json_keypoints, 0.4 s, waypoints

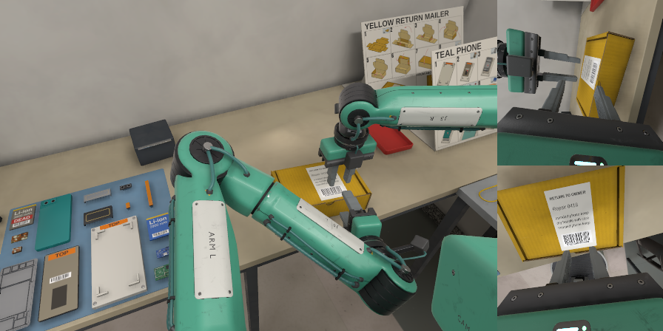R 553 -57 121, 0 0 -100, 10 -100 0, 31. L 470 -45 121, 97 -7 -21, -22 -1 -98, 50. Base. Camera 63 209 687, 71 -7 -70, -13 -99 -3
{"right": {"points": [552.8, -57.0, 241.3, 550.8, -31.2, 121.4, 555.8, -82.0, 121.2]}, "left": {"points": [353.2, -36.6, 147.1, 462.6, -45.4, 87.1, 477.7, -44.4, 155.6]}, "base": [0.0, 0.0, 0.000]}

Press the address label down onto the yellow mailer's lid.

{"right": {"points": [510.3, -131.1, 285.9, 506.0, -84.9, 166.0, 515.1, -176.6, 165.8]}, "left": {"points": [353.0, -37.0, 147.1, 462.3, -45.8, 87.1, 477.5, -44.8, 155.6]}}
